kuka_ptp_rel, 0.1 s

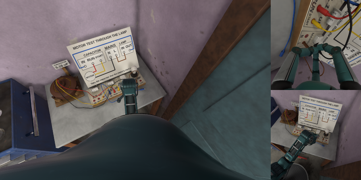R joints -11 8 102 -1 -98 -15, 543 108 98, 73 29 -62, 55 31 78, 0, tips 0 0 144, 10 6 150, -11 6 150. Torso joints 741. Camera 96 5 818, 49 4 -87, 8 -100 0

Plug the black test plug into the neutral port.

PTP_REL {A1 0.00, A2 -0.03, A3 -1.03, A4 0.01, A5 1.03, A6 0.02}
GRIP(8.1)
